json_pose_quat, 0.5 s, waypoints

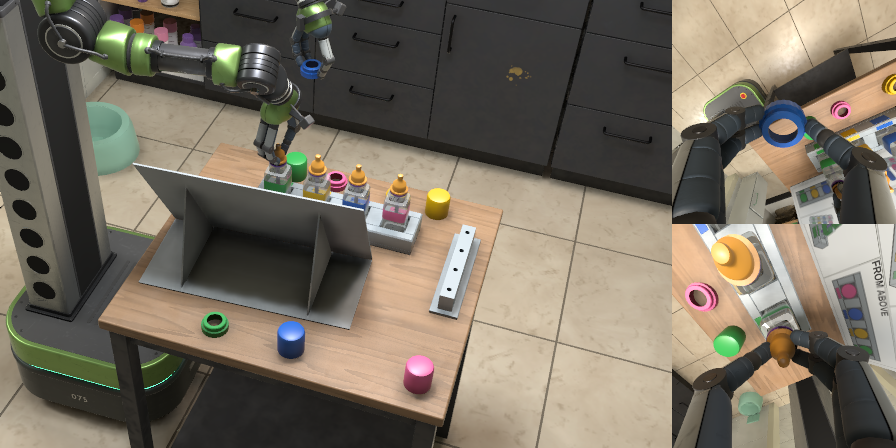R 505 -106 145, -4 -5 -100, -38 -92 6, 16, tips 0 -18 144, 12 15 146, -12 14 146. L 503 140 202, 1 0 -100, 81 -59 0, 41, tips 0 30 145, 12 -28 146, -12 -29 146. Base. Camera 979 -1496 1299, -18 72 -68, 96 28 4
{"right": {"position": [0.505, -0.106, 0.145], "rotation": [0.030, 0.981, -0.193, -0.015], "gripper": 0.016, "thumb": [0.000, -0.018, 0.144], "index": [0.012, 0.015, 0.146], "middle": [-0.012, 0.014, 0.146]}, "left": {"position": [0.503, 0.140, 0.202], "rotation": [0.001, 0.892, 0.451, 0.002], "gripper": 0.041, "thumb": [0.000, 0.030, 0.145], "index": [0.012, -0.028, 0.146], "middle": [-0.012, -0.029, 0.146]}, "base": [0.000, 0.000, 0.000]}

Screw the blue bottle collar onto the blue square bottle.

{"right": {"position": [0.506, -0.106, 0.142], "rotation": [0.030, 0.981, -0.193, -0.016], "gripper": 0.001, "thumb": [0.000, -0.013, 0.142], "index": [0.012, 0.010, 0.144], "middle": [-0.012, 0.009, 0.144]}, "left": {"position": [0.504, 0.140, 0.202], "rotation": [0.000, 0.892, 0.451, 0.002], "gripper": 0.026, "thumb": [0.000, 0.006, 0.137], "index": [0.012, -0.008, 0.139], "middle": [-0.012, -0.009, 0.140]}, "base": [0.000, 0.000, 0.001]}
